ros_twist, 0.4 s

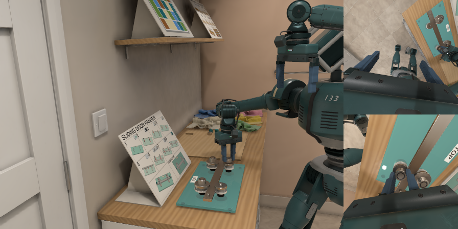R 380 -217 79, 1 1 -100, 100 -6 1, 29. L 390 148 434, 0 0 -100, 0 -100 0, 110. Base. Camera 1065 803 570, -38 -90 -23, -92 40 -5

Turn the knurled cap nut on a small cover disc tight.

right_twist: {linear: {x: 0.000, y: 0.000, z: -0.003}, angular: {x: 0.00, y: 0.00, z: 0.56}}
right_gripper: {position: 0.044}
left_twist: {linear: {x: 0.000, y: 0.000, z: 0.000}, angular: {x: 0.00, y: 0.00, z: 0.00}}
left_gripper: {position: 0.110}
cmd_vel: {linear: {x: 0.000, y: 0.000}, angular: {z: 0.000}}
